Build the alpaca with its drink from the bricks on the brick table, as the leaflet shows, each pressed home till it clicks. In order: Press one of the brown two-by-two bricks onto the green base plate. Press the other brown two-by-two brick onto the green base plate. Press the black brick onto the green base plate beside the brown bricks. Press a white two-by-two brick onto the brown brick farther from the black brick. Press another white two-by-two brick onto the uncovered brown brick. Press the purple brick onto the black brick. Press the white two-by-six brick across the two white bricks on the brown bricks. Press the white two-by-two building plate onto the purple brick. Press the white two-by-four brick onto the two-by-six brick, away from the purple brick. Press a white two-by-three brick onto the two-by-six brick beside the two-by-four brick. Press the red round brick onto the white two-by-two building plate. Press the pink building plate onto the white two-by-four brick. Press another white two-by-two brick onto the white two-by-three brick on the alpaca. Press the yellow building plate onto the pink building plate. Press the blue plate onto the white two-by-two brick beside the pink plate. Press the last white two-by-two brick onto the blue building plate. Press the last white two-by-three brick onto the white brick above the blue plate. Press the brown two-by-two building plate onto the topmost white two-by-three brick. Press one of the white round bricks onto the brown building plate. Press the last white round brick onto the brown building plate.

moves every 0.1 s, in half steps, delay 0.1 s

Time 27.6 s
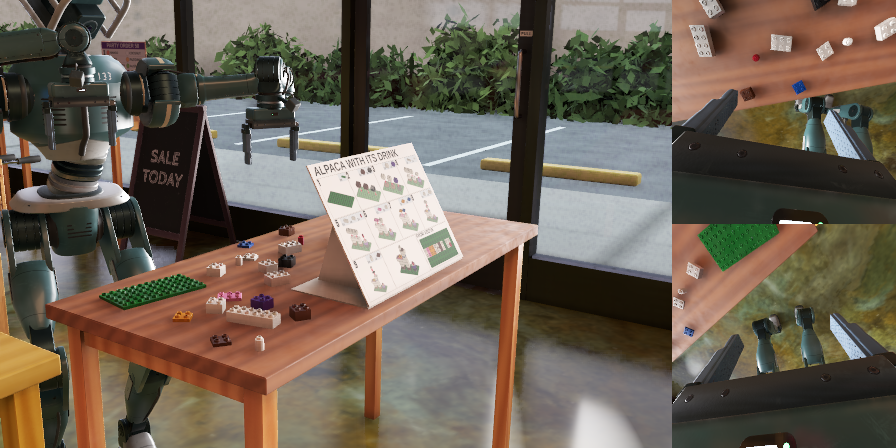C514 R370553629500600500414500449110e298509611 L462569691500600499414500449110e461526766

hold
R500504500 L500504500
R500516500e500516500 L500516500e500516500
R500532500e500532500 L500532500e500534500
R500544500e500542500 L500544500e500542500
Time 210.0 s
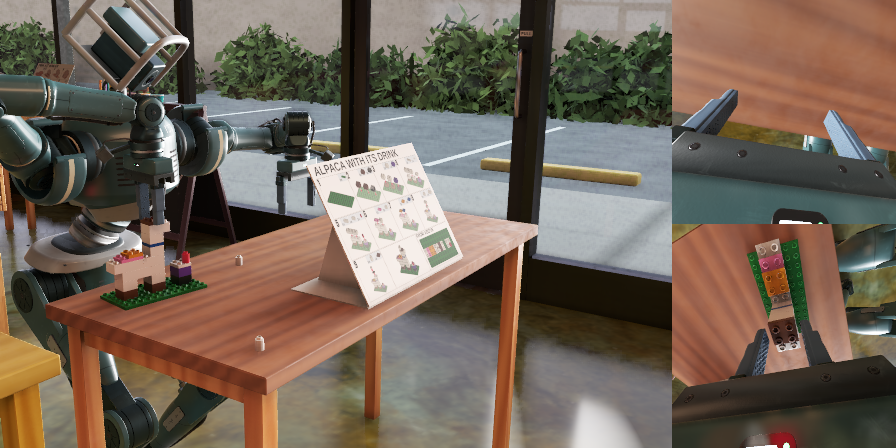C514 R409586606500600502428499570041e352520556 L477603710500600500443500418110e459567781

R514470518
R530470537500500500491
R544486557e568460538
R554508572e587462548
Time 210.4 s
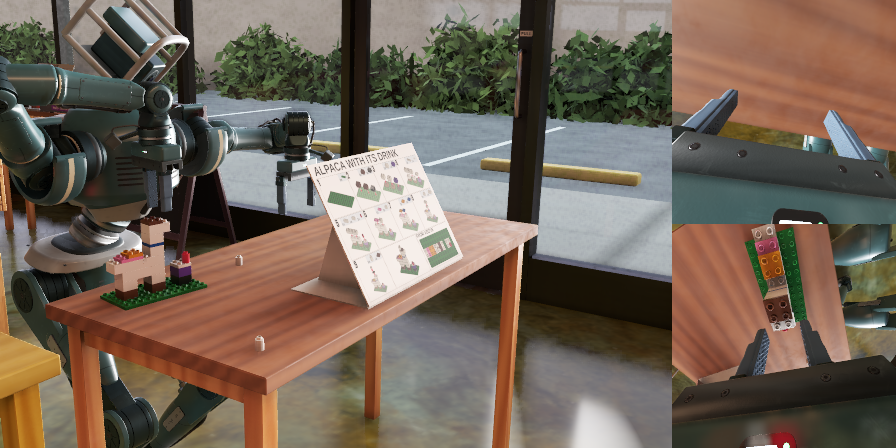C514 R413580611500600501428499570036e356517559 L477603710500600500443500418110e459567781

R558522577e597474551
R558530577500500500500e597484553
R556534577e594492559
R556538575
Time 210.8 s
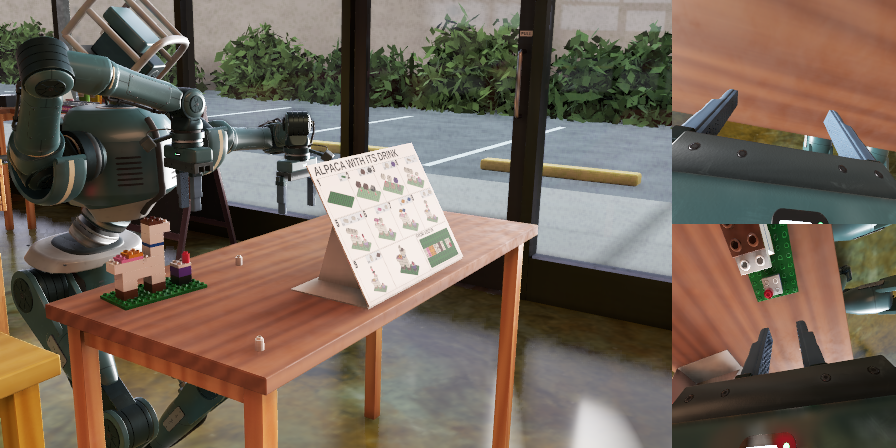C514 R426585628499600501428499570032e377510570 L477603710500600500443500418110e459567781

R556544573500500498500
R555546570
R553554568498500498500
R548560562
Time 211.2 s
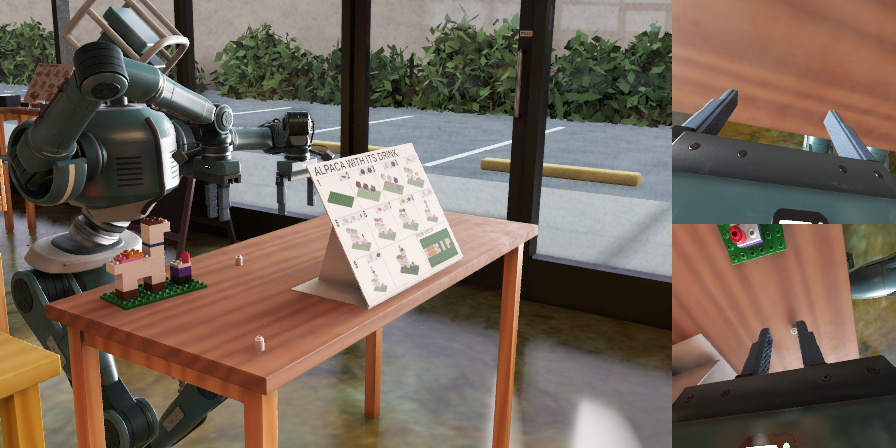C514 R437595644499600501428499570032e396512584 L477603710500600500443500418110e459567781

R541564551e558530557
R530564537e545530545
R518552520e529526527
R507540509
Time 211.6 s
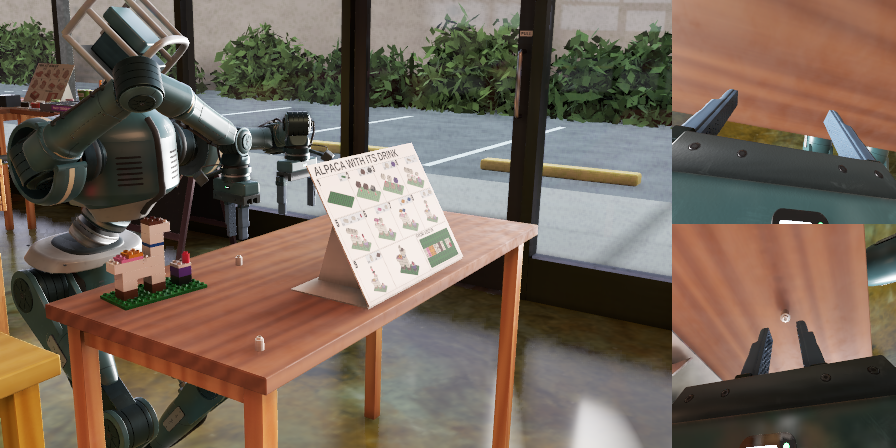C514 R445609655499600500428500570032e409518597 L477603710500600500443500418110e459567781

R502524502
R500514500
R500506500
hold
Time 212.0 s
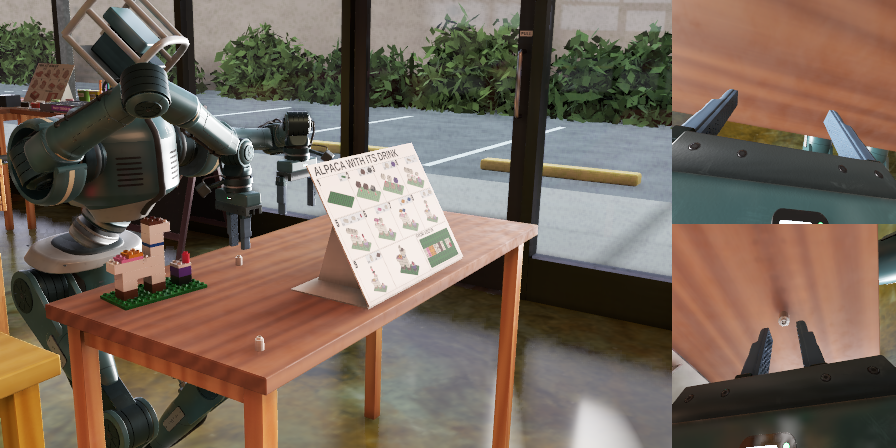C514 R445613655500600500428500570032e412521599 L477603710500600500443500418110e459567781

hold
R498508498
R496518498
R496526498498498500500
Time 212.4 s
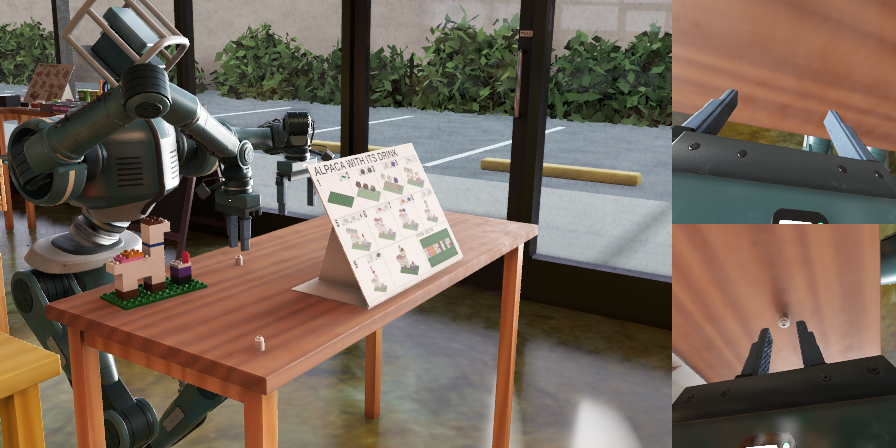C514 R445615655500600500428500570032e412522599 L477603710500600500443500418110e459567781

R498528498
R498526498
R500520498
R500512500
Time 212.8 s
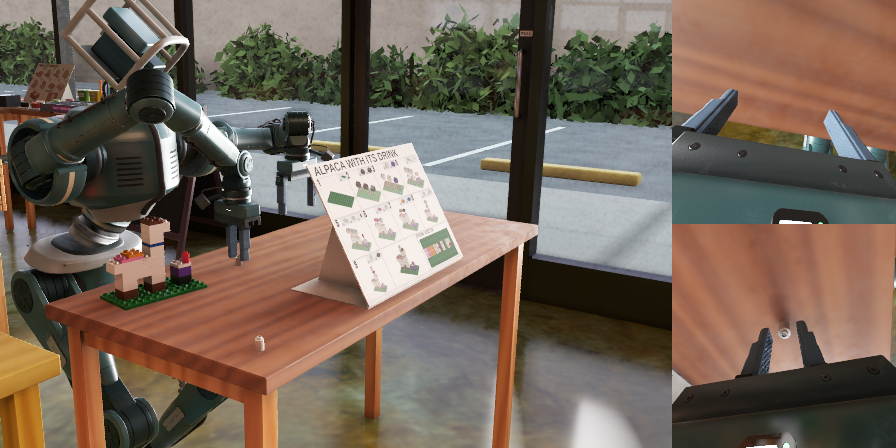C514 R445620655500600500428500569032e414524600 L477603710500600500443500418110e459567781

R500506500
R500504500
hold
hold
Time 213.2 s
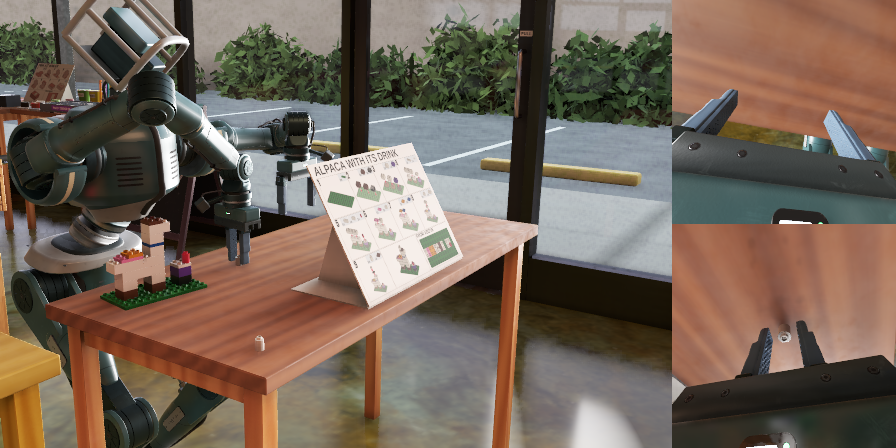C514 R445622655500600500428500569032e414525600 L477603710500600500443500418110e459567781

R500500500500500500468
hold
hold
hold
hold
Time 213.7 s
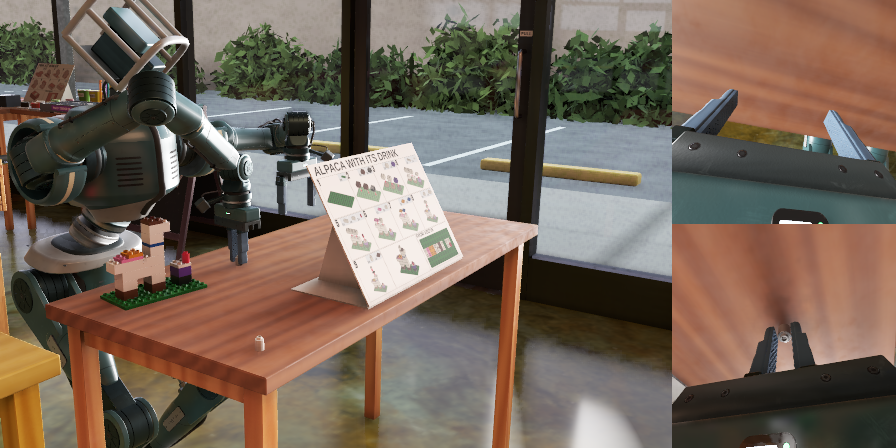C514 R445622655500600500428500569015e414525600 L477603710500600500443500418110e459567781

hold
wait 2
R500488500
R500474500
R494454495
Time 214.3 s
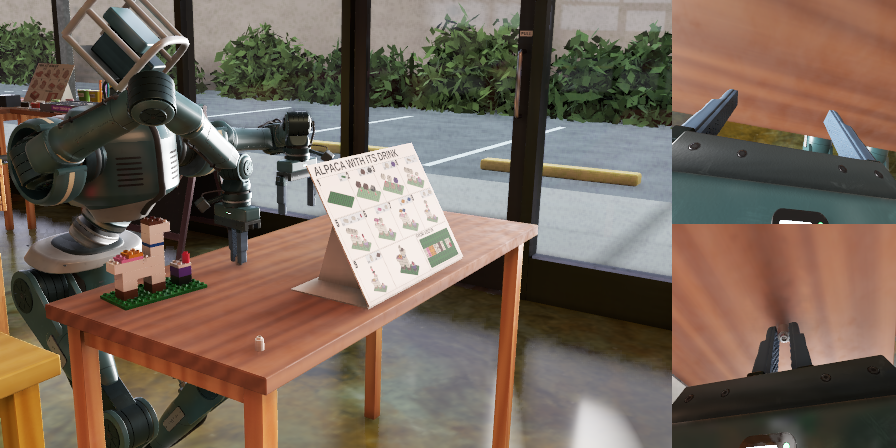C514 R445621655500600500428500569014e414525600 L477603710500600500443500418110e459567781

R489436487
R481424472
R470422459
R461424447502502502500
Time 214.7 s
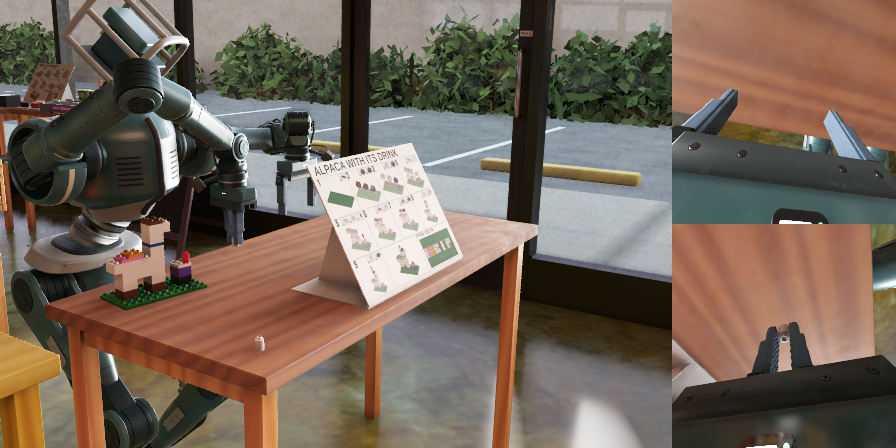C514 R443608651501600500428501569014e408518595 L477603710500600500443500418110e459567781

R456432439e428466442
R453442432e422472441
R449448430e420482439
R448452428e416490441
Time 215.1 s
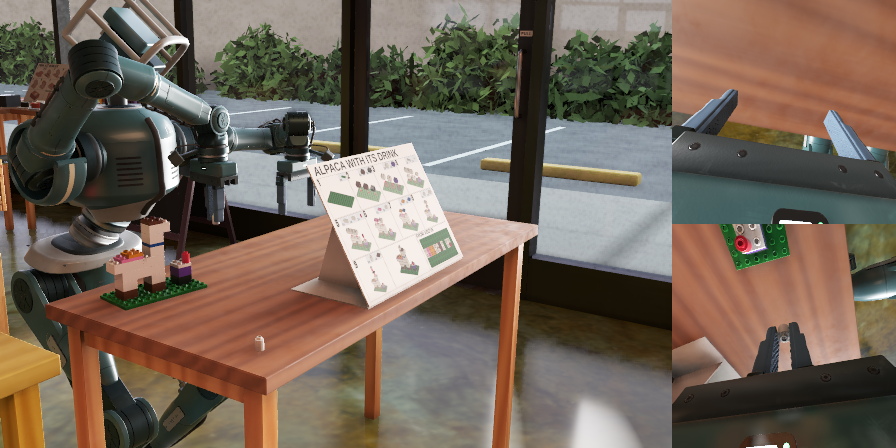C514 R433593638500600500428500570014e392511581 L477603710500600500443500418110e459567781

R448454426e410498442
R446458424e405508445
R446460424e403514449
R446464424e404520455
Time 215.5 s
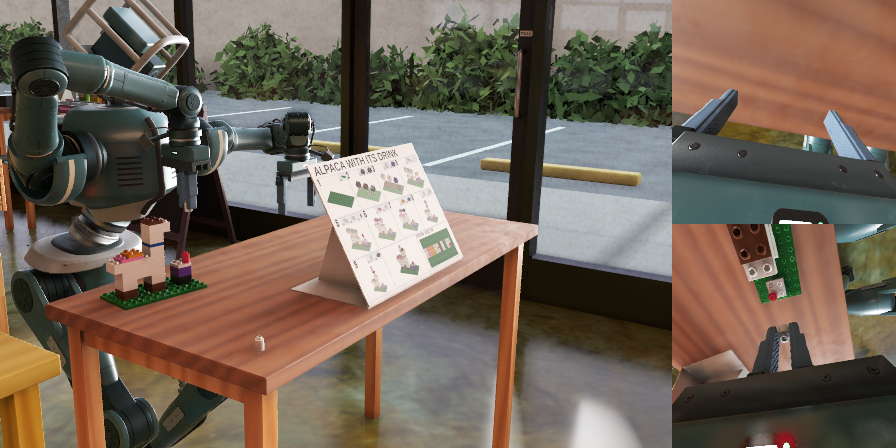C514 R422582622500600500428500570014e372510568 L477603710500600500443500418110e459567781

R448470426500500502500e410526462
R456490439e429528470
R471510457
R486520478
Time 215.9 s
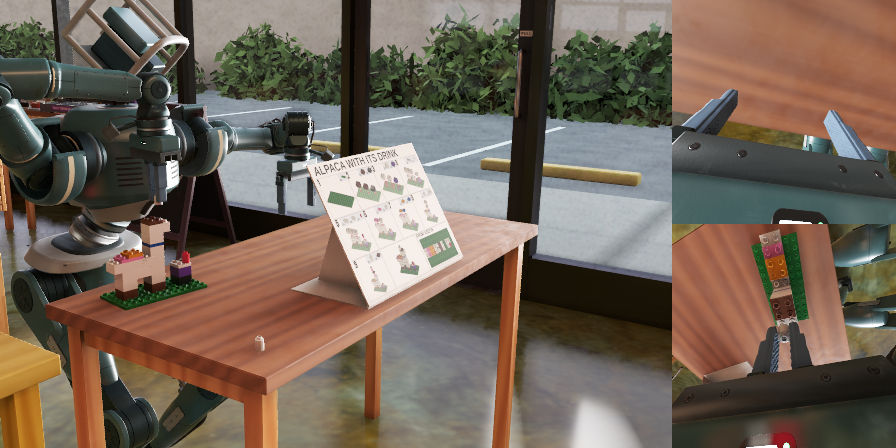C514 R411577606500600501428500570014e352516559 L477603710500600500443500418110e459567781

R497520494
R500512498
hold
hold
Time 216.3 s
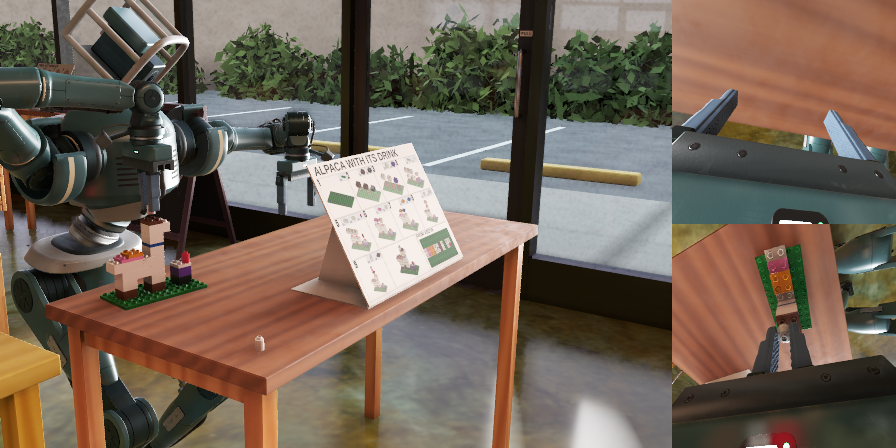C514 R409580603500600500428500570014e350518557 L477603710500600500443500418110e459567781

hold
R498506498
R497510494502500502500
R499510494
R500508498
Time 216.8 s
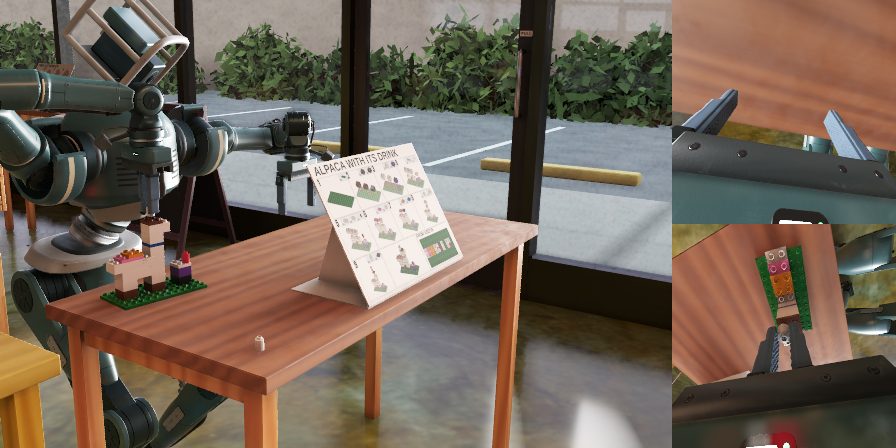C514 R409581603499600501428499570014e350519557 L477603710500600500443500418110e459567781

R500506502
R500506500
R500508500
R500510500
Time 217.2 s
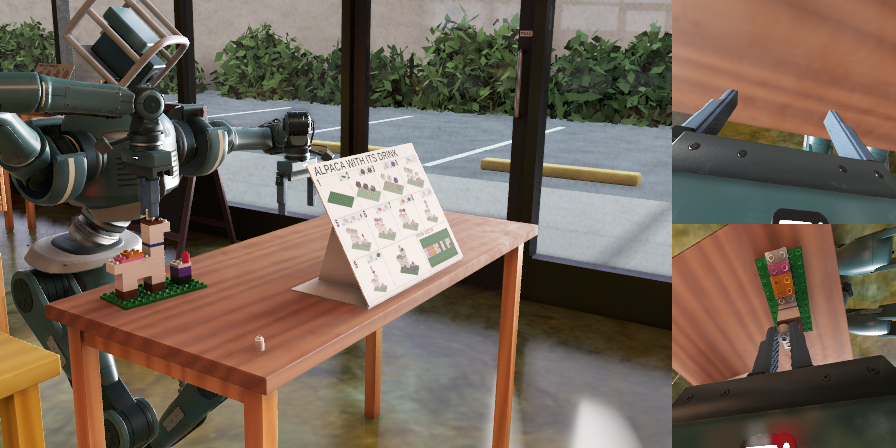C514 R409583603499600501428498570014e350520556 L477603710500600500443500418110e459567781

R500512500
R500512500
R500516500
R500520500
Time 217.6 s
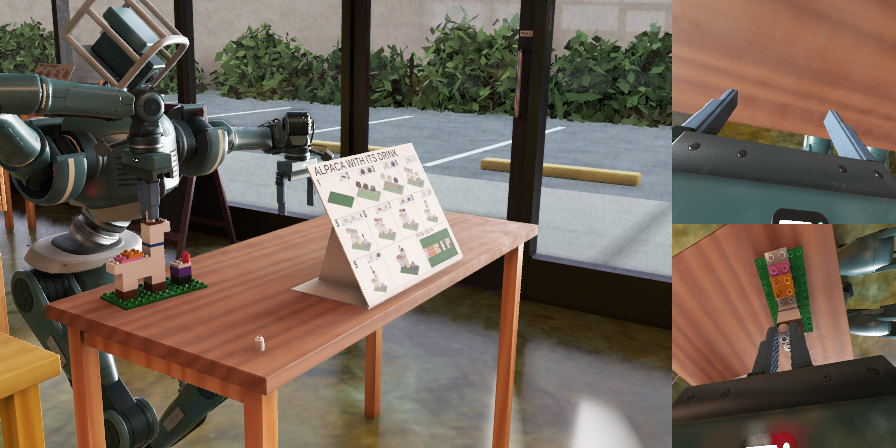C514 R409584603499600501428499570014e351520556 L477603710500600500443500418110e459567781

hold
hold
R500510500
R500502500500500500510
R500500500
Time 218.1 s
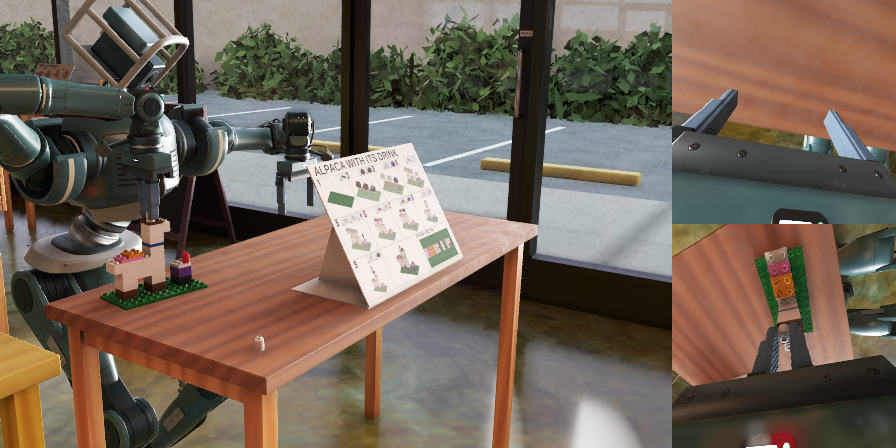C514 R409584602499600501428499570014e351521556 L477603710500600500443500418110e458567781

hold
hold
hold
hold
R500488500
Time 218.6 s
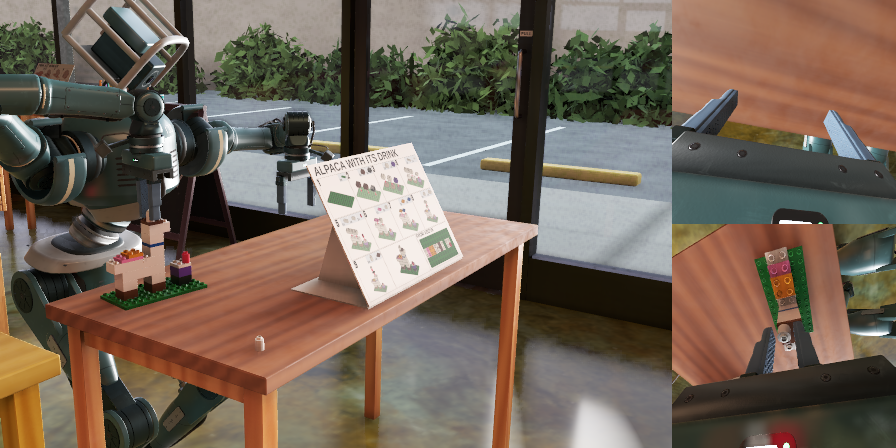C514 R409584602499600501428499570024e351521556 L477603710500600500443500418110e459567781

R502476498
R512462485500494502500e497488508
R526458469500488502500e503490506
R546476445498482502500e518502500
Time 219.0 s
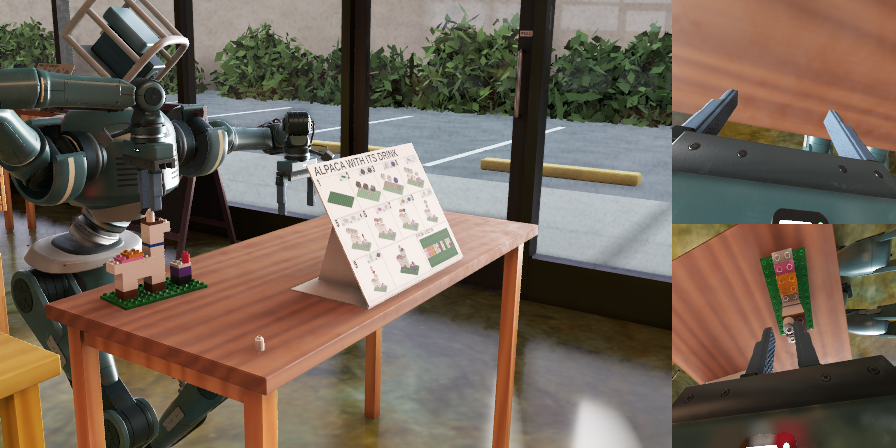C514 R411577600498600501426498567024e350519557 L477603710500600500443500418110e459567781

R562500428496476504507e535512494
R567514421494470503500e541516492
R567520419494468501500e543520493
R565526421494468501500e543520495
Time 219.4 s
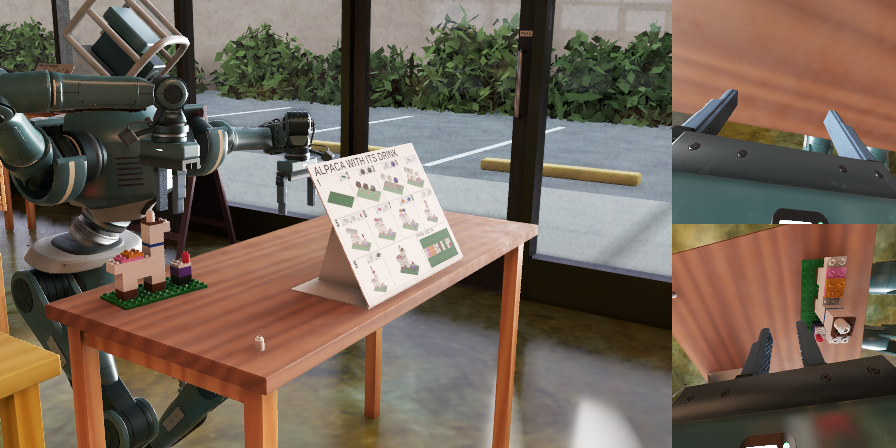C514 R424577585496600498414498552031e356521556 L477603710500600500443500418110e459567781

R567530421494464501500e547520497
R567530423492464501500e548522499
R565532425492464501500e548524501
R564534427492464499500e548524503
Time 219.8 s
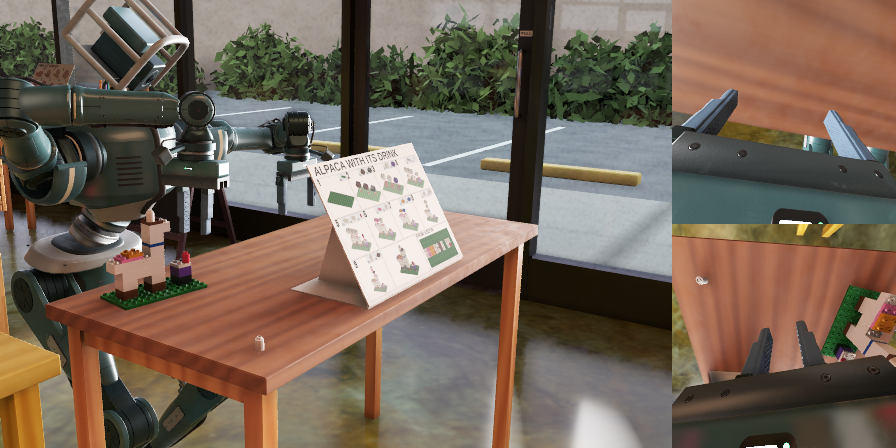C514 R439583568496600493404498528031e367526556 L477603710500600500443500418110e459567781

R565536425492464499500e550524505
R564538427494464499500
R564542427494464499500
R564550427492466497500
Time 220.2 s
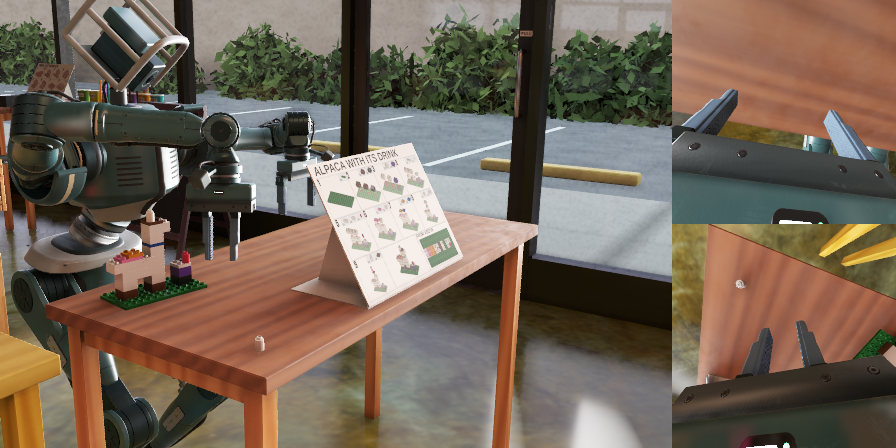C514 R453591552499599488400499501031e377531557 L477603710500600500443500418110e459567781

R560556432492470497500
R552562443494474497500
R543564454494476497500
R527556471496482500500
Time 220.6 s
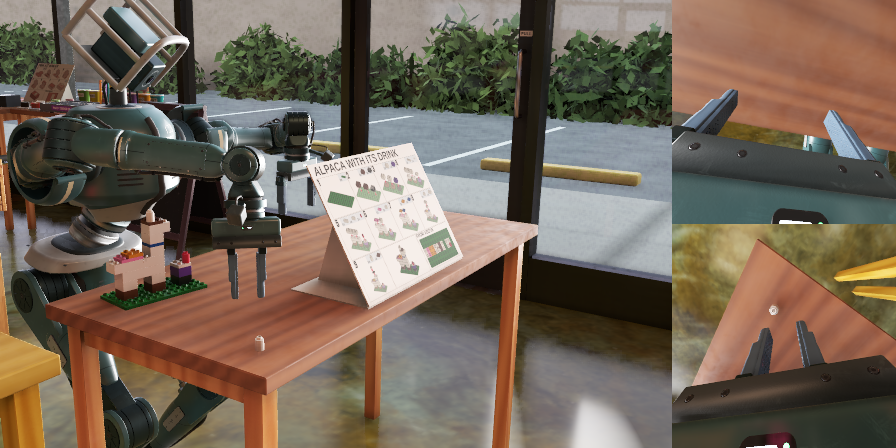C514 R466604539503599485402499479031e389541559 L477603710500600500443500418110e459567781

R513544487496490500500
R506528497498496498500
R502516498
hold
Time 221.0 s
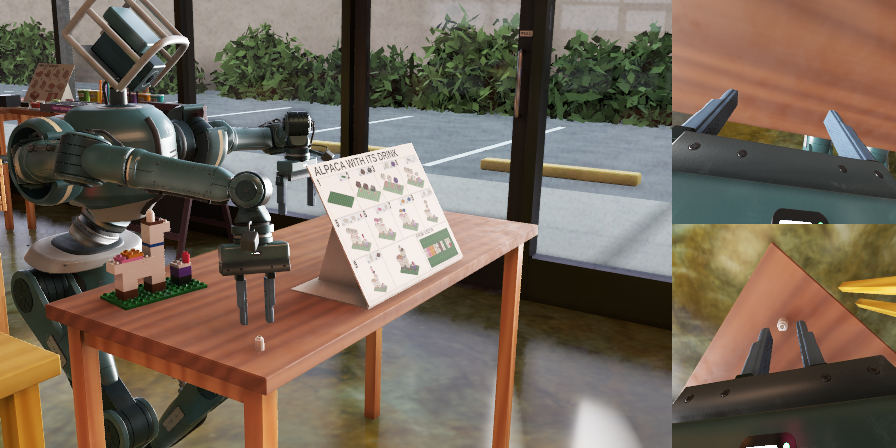C514 R469612536504599484404500473031e393548561 L477603710500600500443500418110e459567781

hold
R500500500
hold
R500502500
R500510502
R502520502500498500500
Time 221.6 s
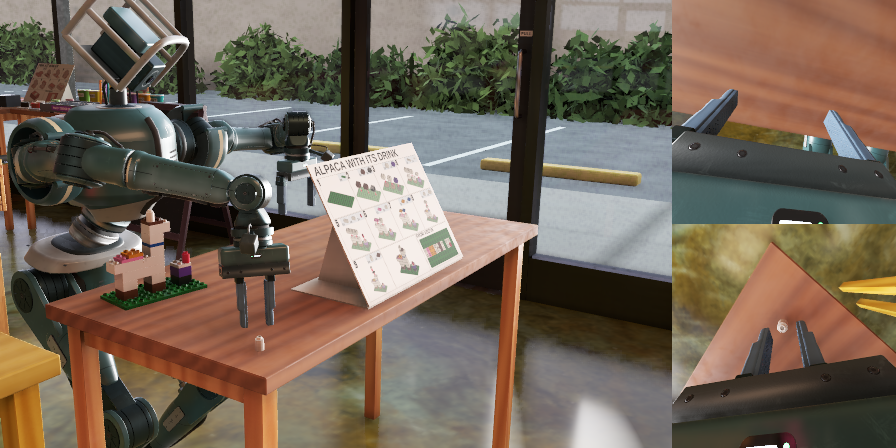C514 R469613536505599484404500473031e393548560 L477603710500600500443500418110e459567781

R504526502
R506530503
R502528500
R500522500
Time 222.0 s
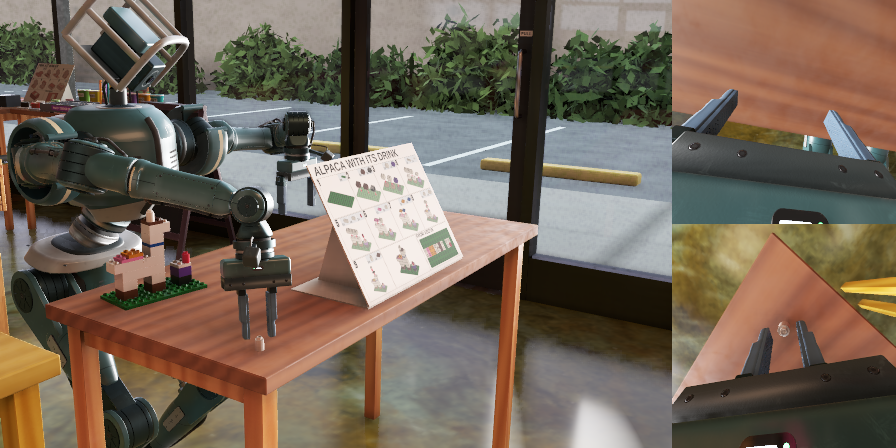C514 R469620536505599484404500472031e394551561 L477603710500600500443500418110e459567781

R500512500
R500508500
hold
hold
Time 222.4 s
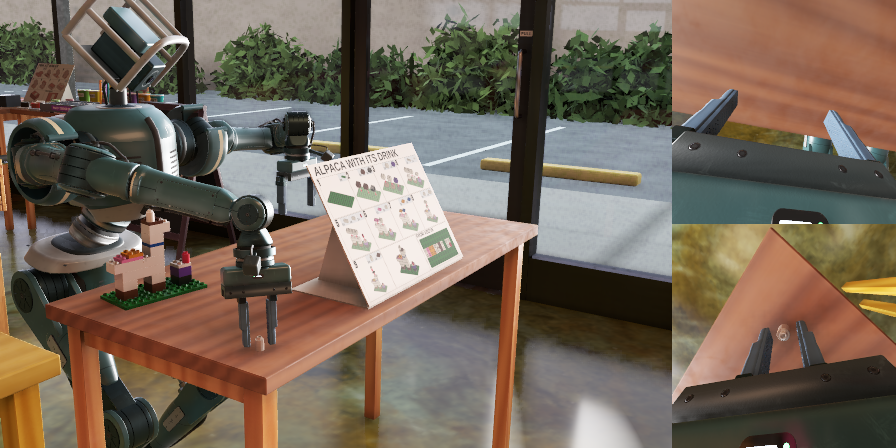C514 R469622536505599484404500472031e394553561 L477603710500600500443500418110e459567781

R500500500498500500469
hold
hold
hold
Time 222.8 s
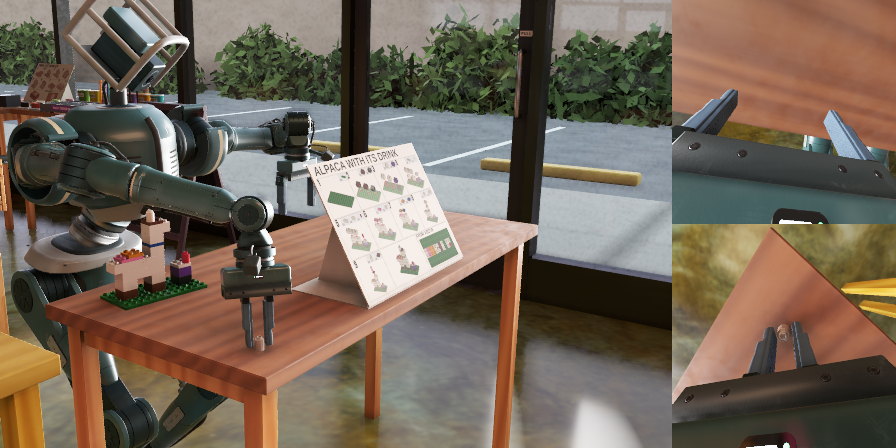C514 R469622536505598483404500472016e394553561 L477603710500600500443500418110e459567781

hold
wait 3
R500488500
R500472502
R493448509502496500500
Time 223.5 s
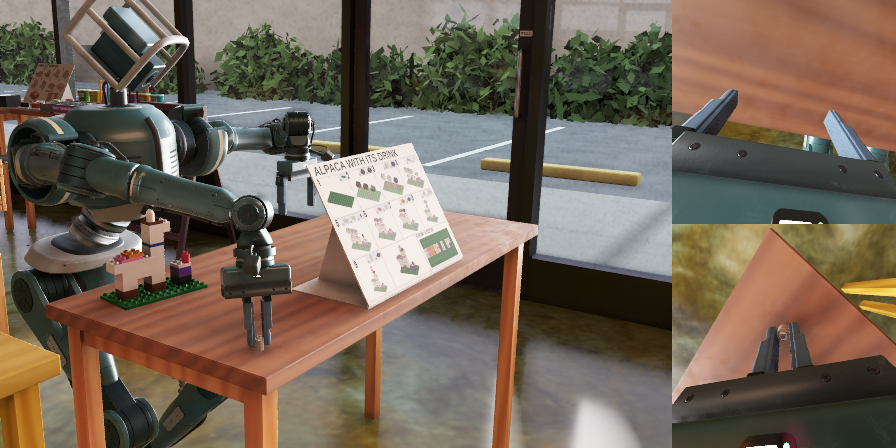C514 R469621536505598483404500472014e394552561 L477603710500600500443500418110e459567781

R482430520502492500500
R468420535500490500500e453438485
R456420550500488500500e443436484
R447428559502486502500
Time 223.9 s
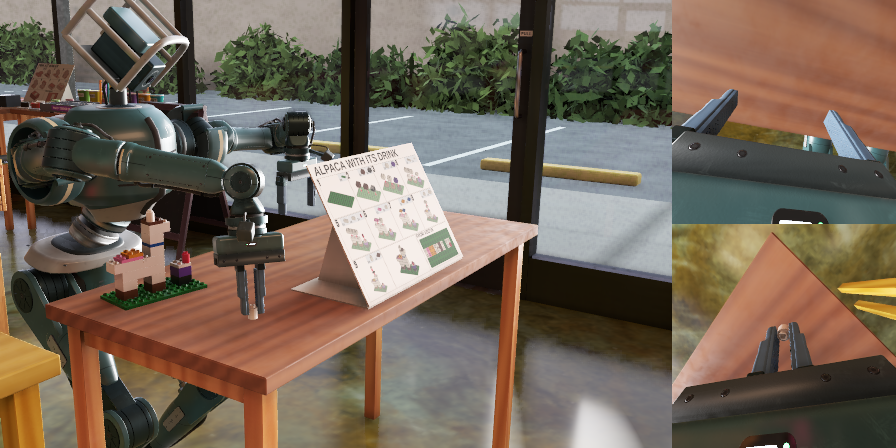C514 R465607541506598483406500467014e388543558 L477603710500600500443500418110e459567781

R442436566502486502500
R438442570502486500500
R436448571502484500500
R433452575502482502500
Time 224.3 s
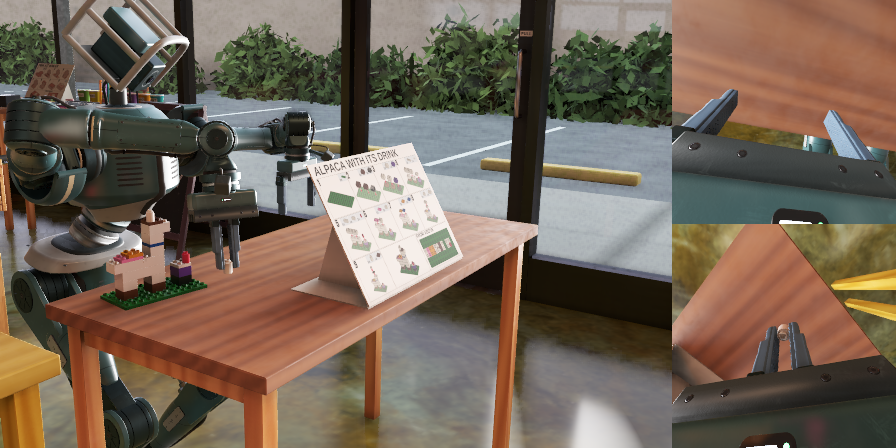C514 R453592554508598484410500457014e374533555 L477603710500600500443500418110e459567781

R433456577502484502500
R433456577502484502500e450474501
R433458577502482502500e453476503
R433462579502482502500e457480503
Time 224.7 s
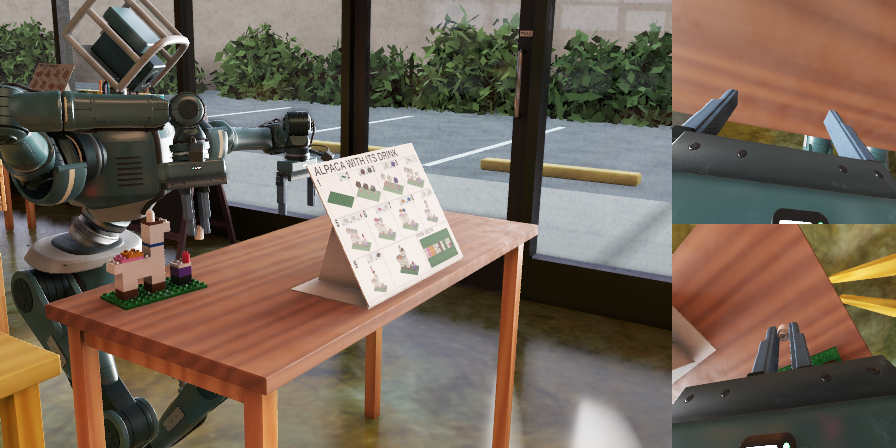C514 R438582570510598485416500446014e361527554 L477603710500600500443500418110e459567781

R431464579502484500500e461482506
R431464579502486500500e463482506
R431468579502486502500e471482509
R429474581502486502500e475480511
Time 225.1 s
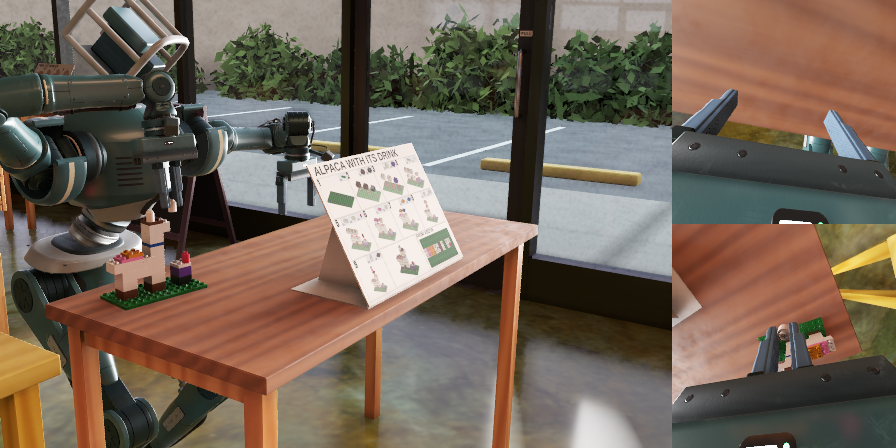C514 R422573587512598486423501436014e352523555 L477603710500600500443500418110e459567781

R431484579502488502500e479480512
R445506564502490502500e487486509
R463526544502492500500
R481528524
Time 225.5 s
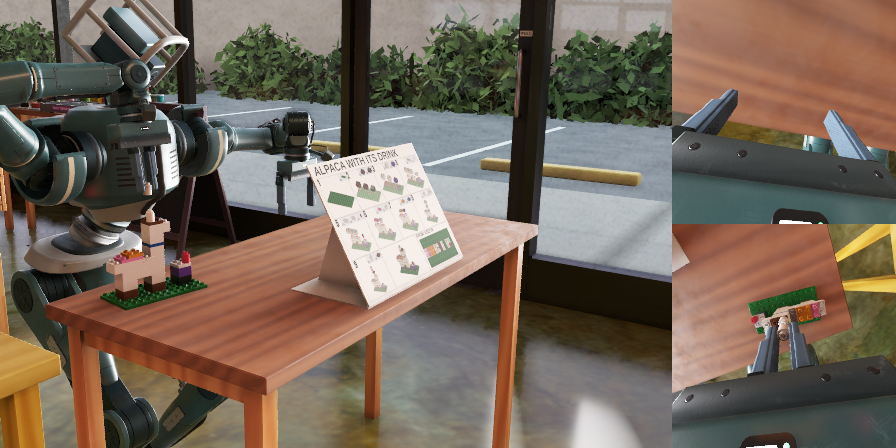C514 R408570603513598487430500429014e347519557 L477603710500600500443500418110e459567781

R495522510
R500514502
hold
hold
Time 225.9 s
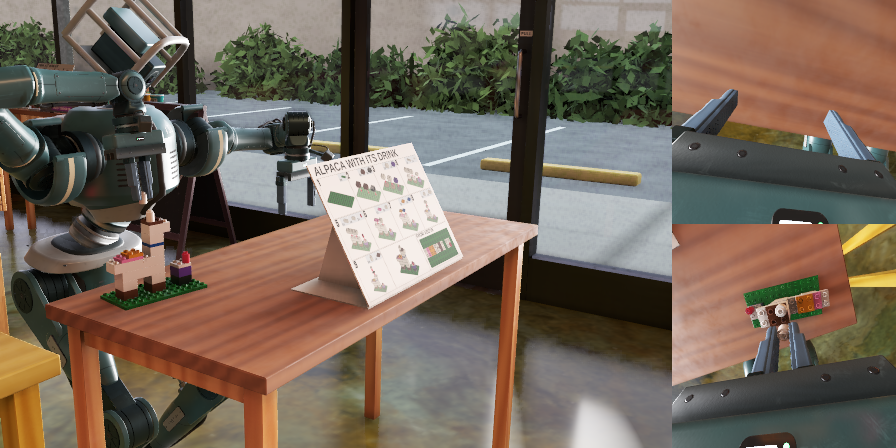C514 R405575606513599488431500428014e348520557 L477603710500600500443500418110e459567781

hold
R502504498500500502500
R502510498498500502500
R502518498
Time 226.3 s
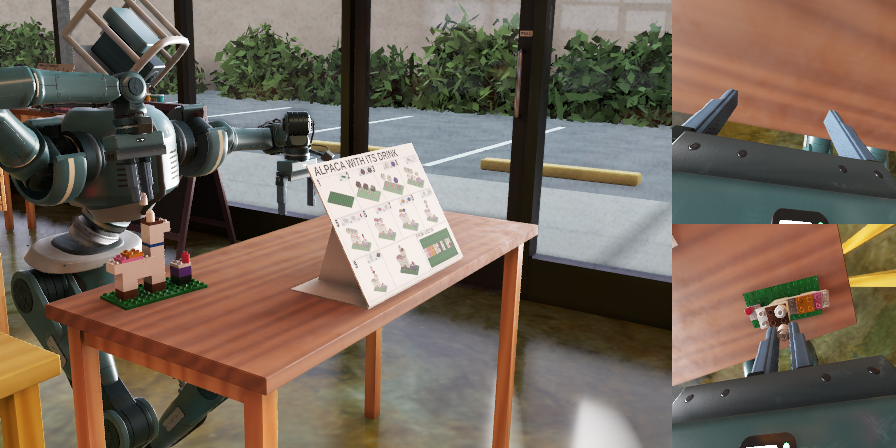C514 R405576606512599488431500428014e348520557 L477603710500600500443500418110e459567781

R502524500
R504522496
R505514494
R502510496
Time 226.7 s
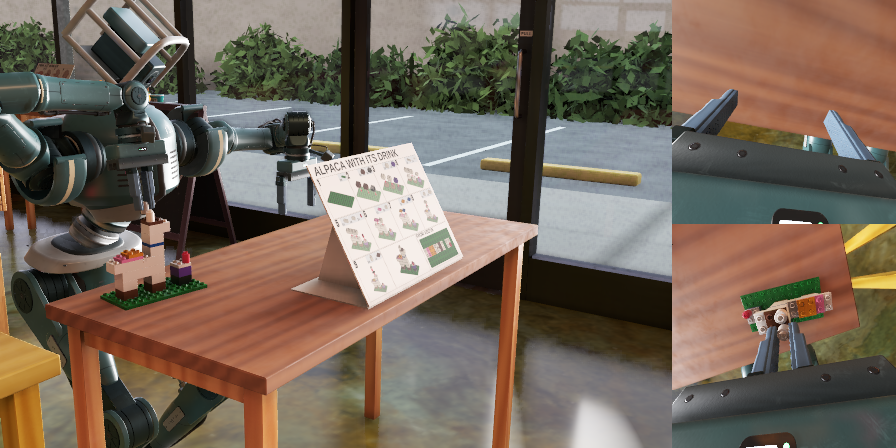C514 R406581605512598487431499428014e350521556 L477603710500600500443500418110e459567781

R502508500
R502508500
R500506500
R500508500
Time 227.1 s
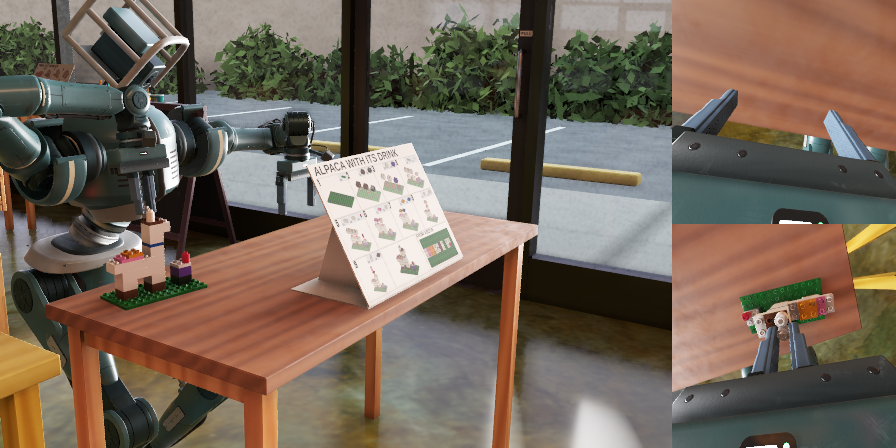C514 R407582605512598488431499428014e351522555 L477603710500600500443500418110e459567781

R500510500
R500510500
R500512500
R500516500e504498500
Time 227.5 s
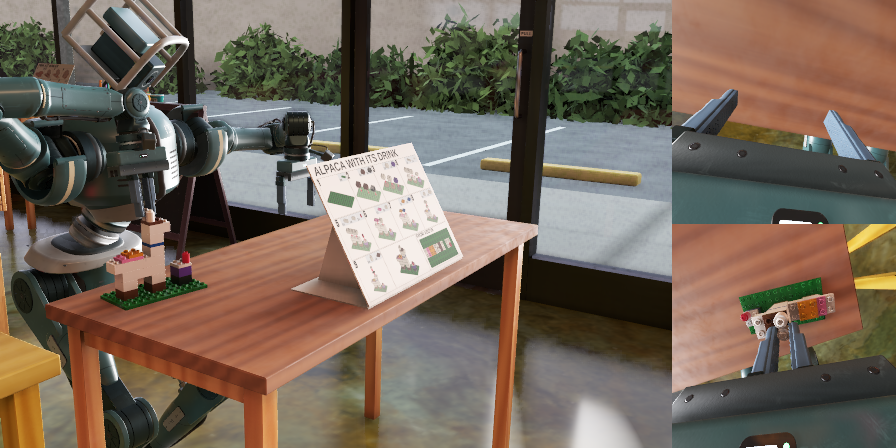C514 R406583605512598487431499428014e351523555 L477603710500600500443500418110e459567781

R500520498
hold
hold
hold
R500510500
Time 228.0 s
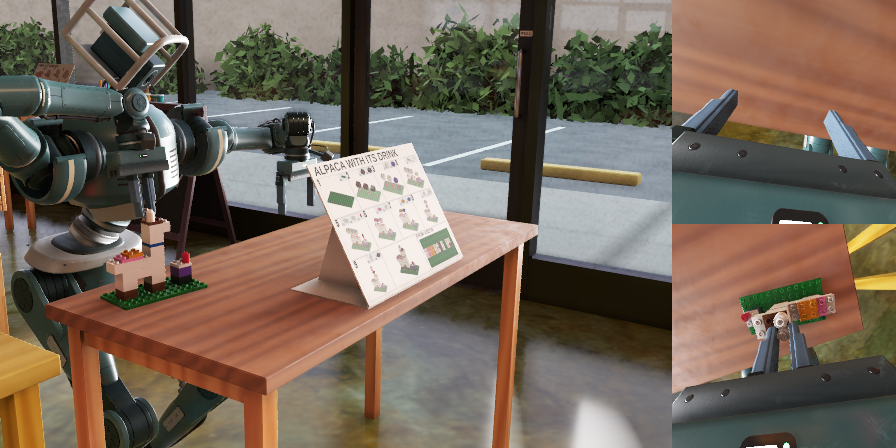C514 R406583605513598487431500428014e351522555 L477603710500600500443500418110e458567781

R500502500502500502510
R500500500
hold
hold
